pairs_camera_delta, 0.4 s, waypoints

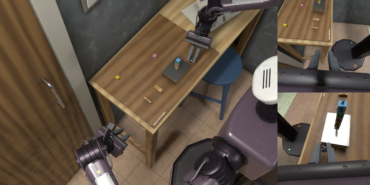R 244 -154 1501, -27 87 41, -90 -38 20, 14. L -55 155 1240, 47 -20 86, 76 58 -28, 22. Base. Camera 1361, -2 -42 -91

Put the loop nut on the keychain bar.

R: position x=-35 y=-12 z=-79 rotation rx=+0.2 ry=+1.9 rz=+3.9 grip=-5 | L: position x=+0 y=+0 z=+0 rotation rx=-0.1 ry=-0.1 rz=+0.0 | base forward=+0 left=+0 turn_left=+0.0
